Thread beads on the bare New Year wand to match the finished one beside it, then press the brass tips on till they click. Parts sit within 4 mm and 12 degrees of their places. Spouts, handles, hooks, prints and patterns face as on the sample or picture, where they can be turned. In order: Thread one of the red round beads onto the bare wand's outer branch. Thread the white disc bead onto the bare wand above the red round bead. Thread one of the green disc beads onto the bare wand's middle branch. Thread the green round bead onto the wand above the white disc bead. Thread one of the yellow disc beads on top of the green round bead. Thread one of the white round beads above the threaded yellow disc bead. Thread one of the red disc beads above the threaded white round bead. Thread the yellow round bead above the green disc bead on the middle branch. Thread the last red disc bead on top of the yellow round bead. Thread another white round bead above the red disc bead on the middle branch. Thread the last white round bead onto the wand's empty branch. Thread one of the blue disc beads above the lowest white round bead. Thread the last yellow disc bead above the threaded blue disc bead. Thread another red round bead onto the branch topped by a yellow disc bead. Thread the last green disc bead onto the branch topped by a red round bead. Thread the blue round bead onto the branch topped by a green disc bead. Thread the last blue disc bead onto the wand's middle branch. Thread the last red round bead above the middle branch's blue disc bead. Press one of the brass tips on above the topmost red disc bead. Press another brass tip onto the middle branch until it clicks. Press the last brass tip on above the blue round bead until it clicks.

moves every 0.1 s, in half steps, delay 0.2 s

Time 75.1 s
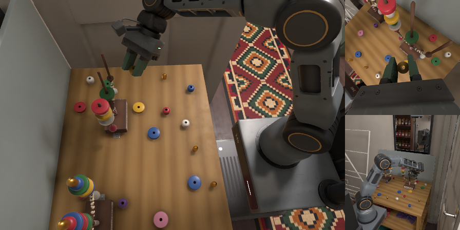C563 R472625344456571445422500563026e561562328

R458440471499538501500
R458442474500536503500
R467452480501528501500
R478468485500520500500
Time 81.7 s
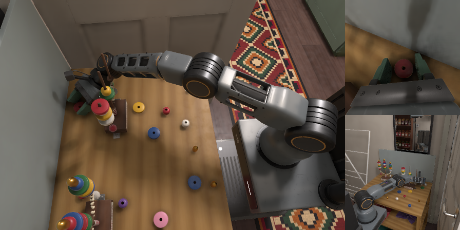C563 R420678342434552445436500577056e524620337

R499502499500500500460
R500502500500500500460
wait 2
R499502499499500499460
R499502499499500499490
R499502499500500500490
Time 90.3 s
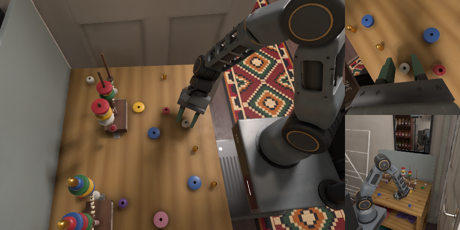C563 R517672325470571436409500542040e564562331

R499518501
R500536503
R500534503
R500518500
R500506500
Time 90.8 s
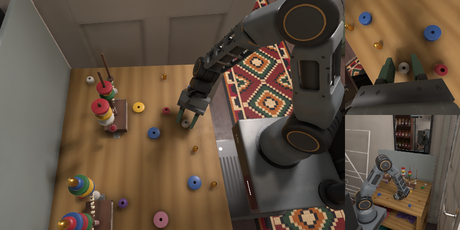C563 R517676326470571436409500542040e560565334

hold
R500500500500500500460
hold
hold
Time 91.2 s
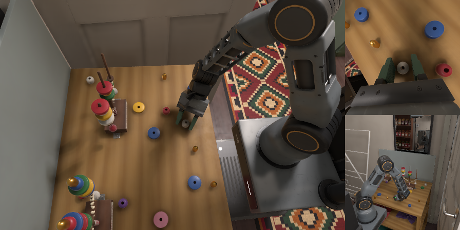C563 R517678326470571436409500542040e560565335

hold
hold
hold
hold
hold
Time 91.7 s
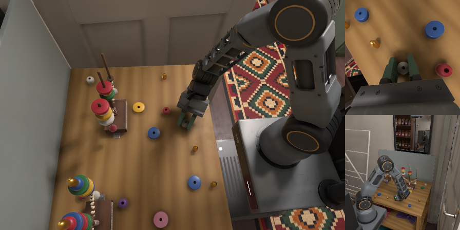C563 R517678326470571436409500542025e560565335

R496480502
R490458502500504500500
R470434505500510500500
R451418508500518500500
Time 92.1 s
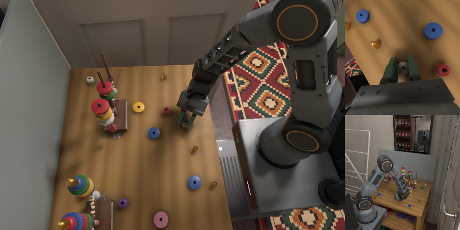C563 R516674326469571436410500543025e562563332

R435412510500522500500
R431412512500524500500
R428416512500524500500
R425416512499526501500
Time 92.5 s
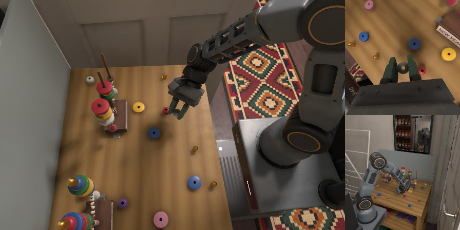C563 R504656328461571442417500556025e570557324

R425416512499526501500
R424418513500528500500
R425420515501528501500
R424418513501528501500
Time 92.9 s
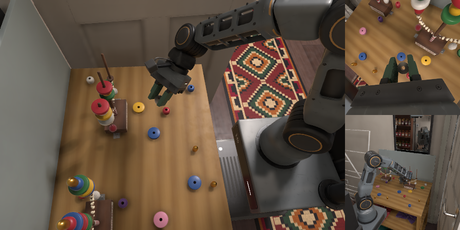C563 R488639331451571450429501570025e573555319

R425418512500526500500
R425418512499526501500
R424420513499526501500
R427424513500526500500
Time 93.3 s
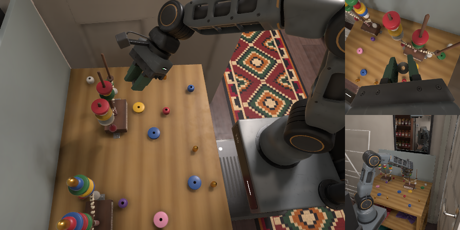C563 R473621333442571460444500583025e572555317

R441440510500520500500
R461458507499514501500
R480478503499508501500
hold
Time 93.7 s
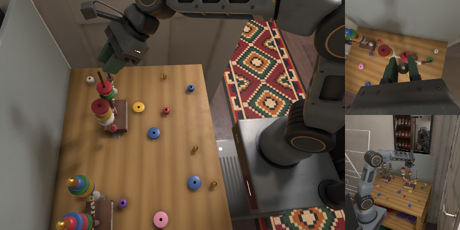C563 R460609336437571469456500590025e568556318

hold
hold
hold
R481500491
R466500484
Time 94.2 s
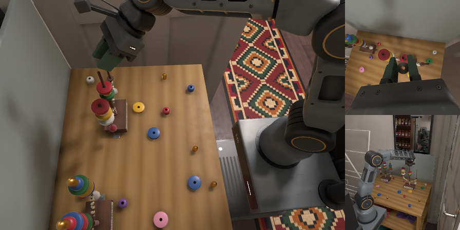C563 R459607336436571470458500591025e568556318

R466506484
R480510489
R491516495
R497520497
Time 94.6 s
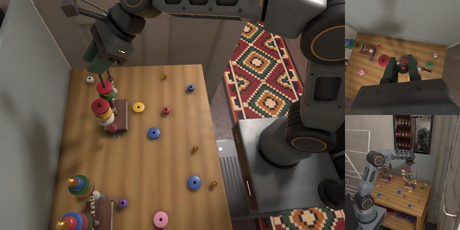C563 R453608333436571470458500591025e563558318

R500528500
R500540500
R499564499
R500576500
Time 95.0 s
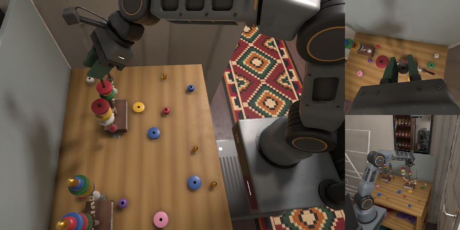C563 R453614333436570470458500591025e562559318

R500560500
R500532500501500499512
R500510500
hold
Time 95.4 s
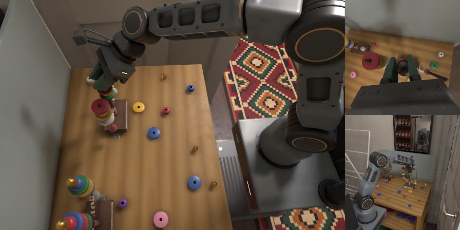C563 R453626333436571470458500591024e559561319

hold
hold
hold
hold
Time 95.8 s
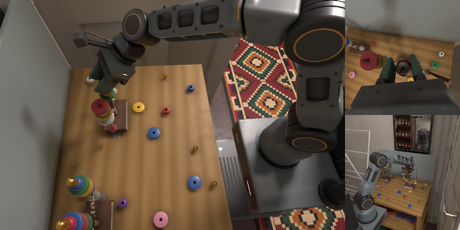C563 R453627333436571470458500591036e559561319

hold
R519498509
R537498522
R556504545500502500500
R560516565500504500503
R544532584500508500500
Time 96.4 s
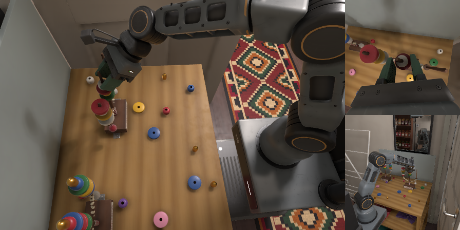C563 R460627337436571470458500591036e563559320

R519546593500510500500
R491556594500510500500
R470560590500510500500
R449562576500512500500
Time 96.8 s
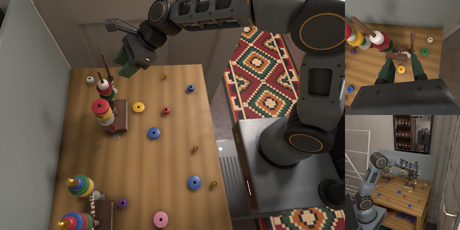C563 R465635356434571474464500593039e562562327

R431564561500512500500
R418562543500512500500
R409562526500512500500
R406560512501512501500
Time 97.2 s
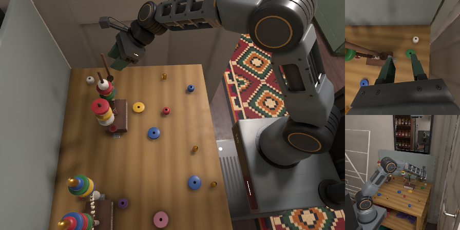C563 R452648370433571479471501596039e549575337

R405562507501512501500
R405564504501512501500
R411566501501510501500
R435558499501508501500
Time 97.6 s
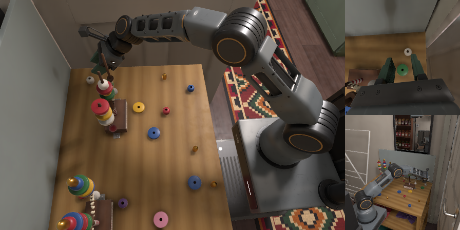C563 R433662372431571485479500598039e535593340

R463546498
R483524498
hold
hold
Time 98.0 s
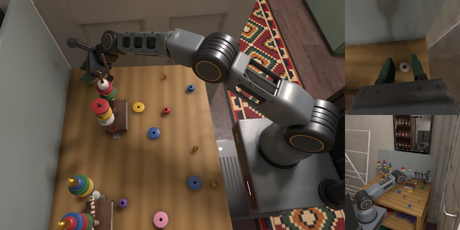C563 R424672372431571488482500598039e529607341

R499500499
hold
hold
hold
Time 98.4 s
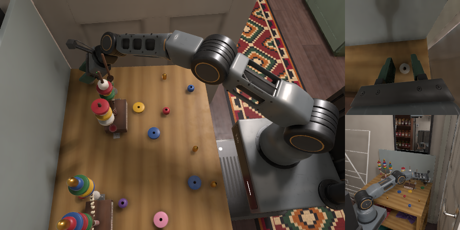C563 R424672372430571488482500598039e529608340

R501518501
R503536503
R503536503
R500518503
R500506500
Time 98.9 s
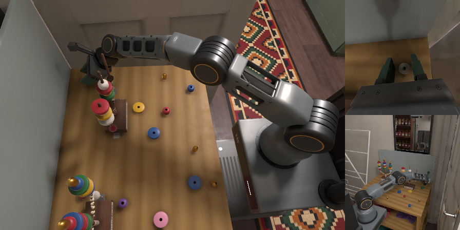C563 R424676372430571488482500598039e528610341

hold
R500500500500500500460
hold
R500500500
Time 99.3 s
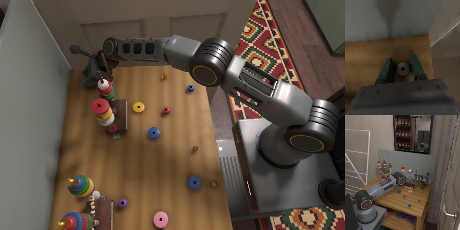C563 R424678373430571488482500598039e528611341

hold
hold
hold
hold
hold
